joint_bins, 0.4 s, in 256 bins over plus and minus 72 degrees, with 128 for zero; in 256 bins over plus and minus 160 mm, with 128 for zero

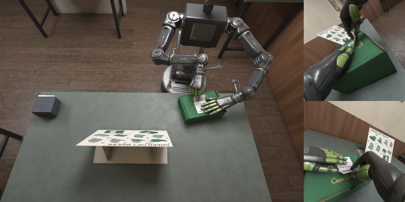R joints 79 16 -71 99 21 -93 92, 592 -3 880, 43 17 -89, 87 -33 35, 0, tips 13 40 124, 20 53 126, 6 45 63, -10 43 56, -22 42 51. L joints 82 37 -81 68 125 -49 -54, 618 104 806, 14 -32 -94, -36 87 -34, 32, tips 55 -104 74, 27 -145 95, 5 -156 99, -18 -147 95, -40 -123 85. Torso joints 228. Base. Camera 1117 -230 1763, -46 -6 -89, -14 99 1

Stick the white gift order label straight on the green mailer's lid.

129 128 129 127 131 127 125 35 129 114 128 125 141 127 128 126 134 128 127 131 127 128 130 128 128 128 128 128 128 128 39 128 128 128 128 129 129 127 131 132 129 131 130 128 128 128 128 128 128 128
